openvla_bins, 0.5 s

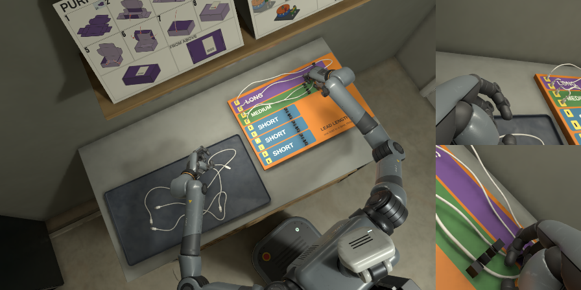R 441 -284 1615, 5 29 96, -63 -73 25, 6, tips 18 30 108, 25 62 109, 6 44 75, -13 40 66. L -28 55 1440, 76 -7 65, 45 78 -44, 9, tips 18 -28 107, 26 -64 109, 6 -44 74, -13 -40 67. Base. Camera 1508, -5 -29 -96

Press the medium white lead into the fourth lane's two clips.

128 128 128 128 128 128 0 129 132 128 128 125 128 128 128 128 128 128 128 128 128 128 128 128 128 23 128 128 128 128 128 128 128 128 128 128 128 128 128 128 128
